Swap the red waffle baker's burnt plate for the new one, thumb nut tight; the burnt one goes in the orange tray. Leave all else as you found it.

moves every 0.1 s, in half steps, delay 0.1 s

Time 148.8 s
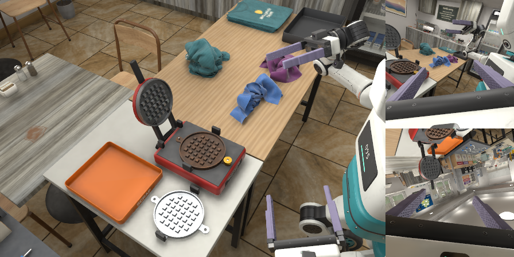C548 R555641447405518475515457411128e625689508 L556670348509507599592460494128e588729270

hold
R500494500 L500496500
R500482500e500482500 L500482500e500482500
R500468500e502466500 L500466500e502466500
R502454500e500456500 L500456500e500456500
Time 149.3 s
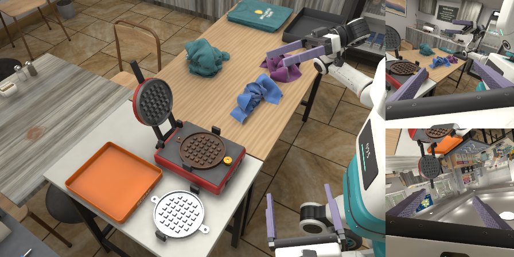C548 R554637447405518475515457411128e625685508 L556666348509507599592460494128e588725270

R500448500e494448499 L500448500e494450497
R500454500e496454498 L500454500e496454498
R500458500e500460500 L500458500e500460500
R500462500e502462500 L500460500e502462502
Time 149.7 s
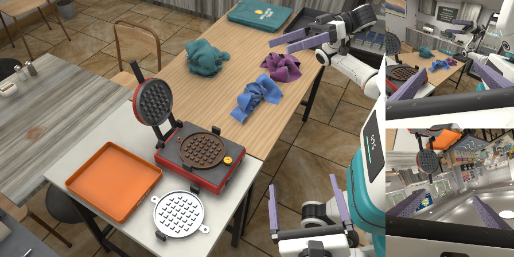C548 R555626447405518475515457411128e624675508 L556655348509507599592460494128e587714270

R500462500e502460500 L500460500e502460500
R500466500e504464502 L500466500e504464502
R500478500e506476501 L500480500e506476503
hold
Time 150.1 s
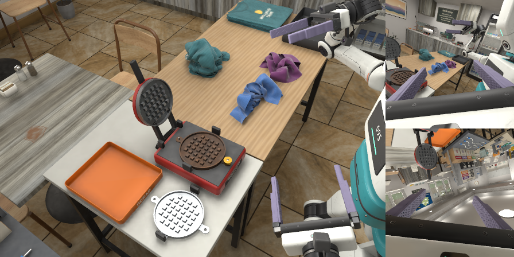C548 R555619447405518475515457411128e625667508 L556648348509507599592460494128e588707270

hold
hold
hold
hold
B504500498
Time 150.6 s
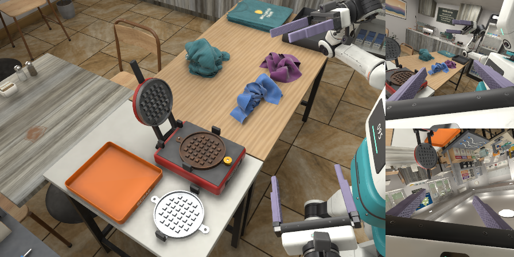C548 R555619447405518476515457411128e625667508 L556648348509507599592460494128e588707270

B515500490
B531499479
B543499471
L495502505 B545499469
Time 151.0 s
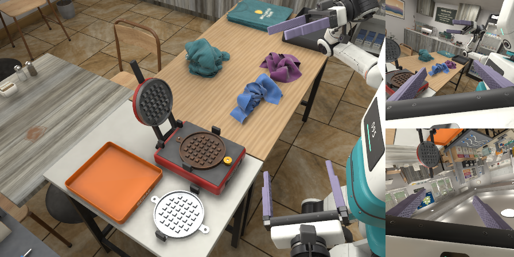C548 R549619454404518480511457410128e621667513 L546648355514507599591461490128e571707277

B538499474
B524499484
L505498497
hold
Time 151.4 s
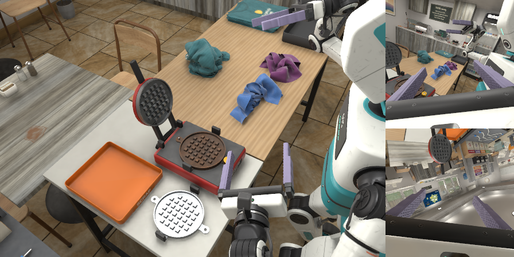C548 R540620465403518486505457410128e618667518 L530649367521507598590460484128e554707285

hold
L498500500
hold
hold
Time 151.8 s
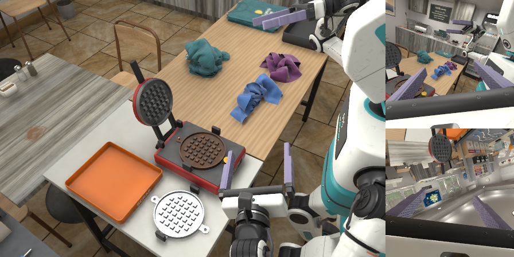C548 R541619465403518486505457410128e618667518 L532648366520507598590460484128e556707285

hold
hold
R493512495499500496460 L489508504496496501460
R485526489500502492460 L474516512492492500460
R473546479501502484460 L454530522487486499460
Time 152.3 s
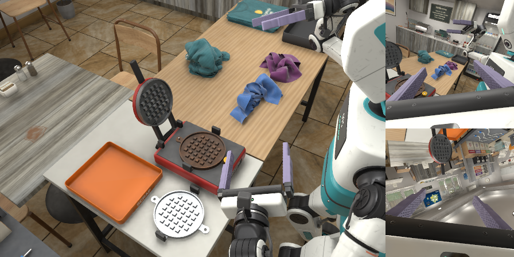C548 R540621464403520486504457410128e617667517 L530649367518509598591460487128e555706284

R463568471499504478500 L433544530481478498500
R456582464501504473460 L417554532477474497460
R457588460502504469460 L410558529473470498460
R459592460501506467465 L405562526471468498460
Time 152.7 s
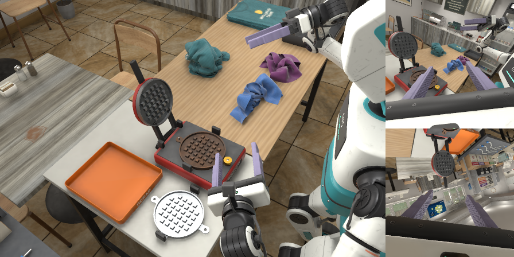C548 R531637457408537489493458410071e606666513 L514660373503524597590458508069e553699281

R460592457501506467500 L404562518471468498477e478464492
R464592454501504465500 L404562510471466498500e475468499
R468592454501506465500e452486467 L403564504469464498500e472466504
R471592451500506463500e461470471 L403564496467462497500e468466511
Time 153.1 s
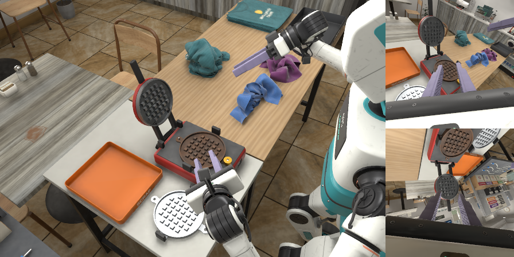C548 R523658447421561493479462410047e593664506 L493674377481546587584462538036e547692280

R475590450500506461500e456472466 L401562488467462497500e464474522
R481590447500506461500e452476457 L403560477465460497500e460480533
R484588442500506459500e451474451 L407556468463458498500e476490521
R487584439499506457500e449470441 L416550460463458498500e460478541
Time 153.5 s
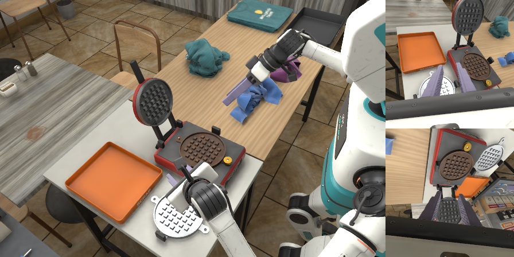C548 R517678436442582497464471411047e582658496 L472688374461567563567474569036e538686287

R490582435499508455500e446476430 L425542456463460498500
R495576429500508453500e446476417 L440532459467466499500
R499566427500506453500e448486409 L456522464475472499500
R500550433499506457500e459486413 L472512473484480499500
